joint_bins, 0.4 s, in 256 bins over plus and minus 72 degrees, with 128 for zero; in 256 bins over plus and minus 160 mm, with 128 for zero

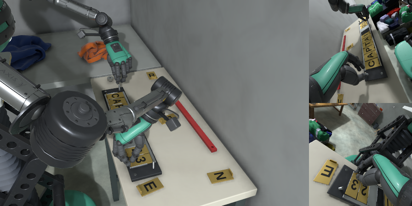R joints 49 37 -73 82 84 -104 -136, 339 -188 28, -3 -1 -100, -100 0 3, 0, tips 15 41 124, 23 54 125, 7 54 124, -10 43 56, -22 42 51. L joints 37 64 -63 102 96 -45 -56, 392 201 63, 0 -2 -100, -26 96 -2, 11, tips 14 -34 124, 23 -60 125, 6 -60 125, -10 -41 66, -21 -39 59. Torso joints 361. Camera 228 -741 608, 26 78 -57, 95 -32 0

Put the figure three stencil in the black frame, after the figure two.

128 128 128 128 128 128 128 6 127 116 132 130 136 130 129 135 130 128 128 128 128 128 128 128 128 128 128 128 128 128 28 128 128 128 128 128 128 128 128 128 128 128 128 128 128 128 128
